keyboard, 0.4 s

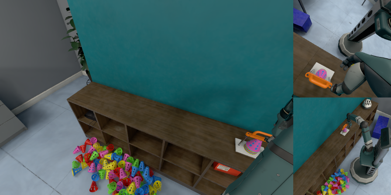R 614 541 377, 37 80 47, -49 60 -63, 60, tips 15 9 124, 21 84 125, 4 84 125. Base. Camera 834, 0 65 76, 100 0 0

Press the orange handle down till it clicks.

esc
